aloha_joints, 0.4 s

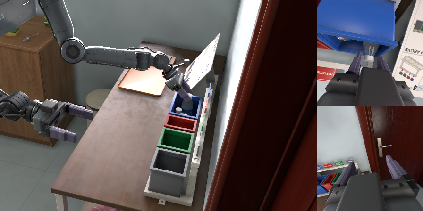R joints -33 19 -12 135 21 -12 6, 438 -246 1168, 100 0 -4, 0 -100 0, 94. L joints 20 -12 34 76 -4 -47 150, 648 359 941, 71 4 -71, -6 100 0, 46. Torso joints 601. Base. Camera 800 -904 1797, -18 79 -59, 96 28 9
[0.349, -0.209, 0.594, 1.320, -0.069, -0.822, 2.615, 0.49, -0.584, 0.336, -0.215, 2.348, 0.364, -0.212, 0.100, 1.00, 0.601, 0.000, 0.000, 0.000]

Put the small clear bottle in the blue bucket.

[0.332, -0.227, 0.561, 1.464, -0.038, -0.938, 2.624, 0.92, -0.585, 0.336, -0.216, 2.347, 0.364, -0.210, 0.100, 1.00, 0.601, 0.000, 0.000, 0.000]
